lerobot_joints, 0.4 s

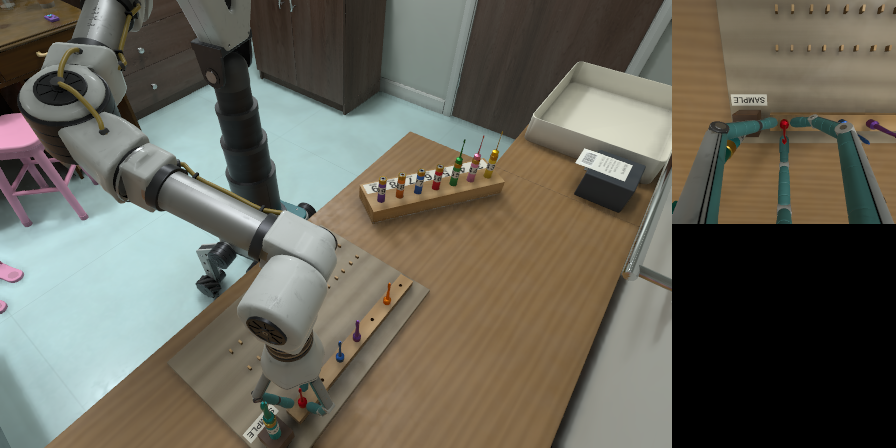R joints 64 63 -77 67 83 -76 -44, 562 -611 51, 0 0 -100, 67 74 0, 24, tips 0 -18 199, 16 9 199, -16 10 199. Torso joints 395. Base. Camera 724 -790 724, -31 60 -74, 89 45 -1
{"j1.pos": 64.4, "j2.pos": 62.8, "j3.pos": -76.9, "j4.pos": 67.2, "j5.pos": 82.7, "j6.pos": -75.6, "j7.pos": -44.0, "grip.pos": 14, "thumb_x.pos": 0.0, "thumb_y.pos": -18.4, "thumb_z.pos": 199.2, "index_x.pos": 15.6, "index_y.pos": 8.9, "index_z.pos": 199.0, "middle_x.pos": -15.9, "middle_y.pos": 9.6, "middle_z.pos": 199.1, "t1.pos": 395.1, "forward.pos": 0.0, "left.pos": 0.0, "turn_left.pos": 0.0}

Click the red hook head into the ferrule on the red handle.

{"j1.pos": 63.1, "j2.pos": 61.9, "j3.pos": -77.0, "j4.pos": 65.9, "j5.pos": 82.5, "j6.pos": -74.0, "j7.pos": -44.3, "grip.pos": 13, "thumb_x.pos": 0.0, "thumb_y.pos": -17.9, "thumb_z.pos": 199.2, "index_x.pos": 14.9, "index_y.pos": 8.4, "index_z.pos": 199.0, "middle_x.pos": -16.0, "middle_y.pos": 9.7, "middle_z.pos": 199.1, "t1.pos": 395.1, "forward.pos": -0.1, "left.pos": 0.0, "turn_left.pos": 0.0}
